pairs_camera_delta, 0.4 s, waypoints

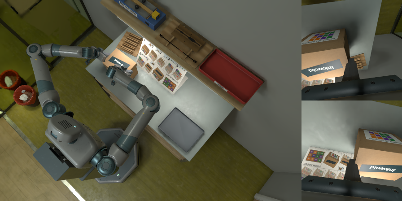R -149 -215 1680, 38 -13 92, -76 -61 23, 0. L -324 -352 1733, 37 -13 92, -76 -61 22, 0. Base. Camera 1723, -5 -28 -96

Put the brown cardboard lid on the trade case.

R: position x=-2 y=+2 z=+10 rotation rx=+0.2 ry=-0.4 rz=-0.2 | L: position x=+3 y=+5 z=+9 rotation rx=-0.1 ry=+0.4 rz=+0.2 | base forward=+0 left=+0 turn_left=+0.0
